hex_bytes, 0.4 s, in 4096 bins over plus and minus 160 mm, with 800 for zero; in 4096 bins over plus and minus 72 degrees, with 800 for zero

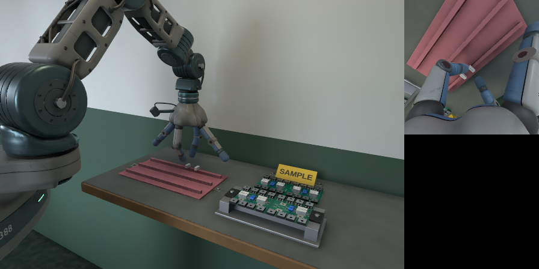R -36 285 797, 0 100 0, 51 0 86, 26, tips 0 -23 157, 124 0 138, 0 23 157, -124 0 138. Base. Camera 341, 1 27 96, 100 -3 0

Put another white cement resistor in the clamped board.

8007FF8AA8018007F0E5E8008347FF8008007F38007BF8038008007F4800800800
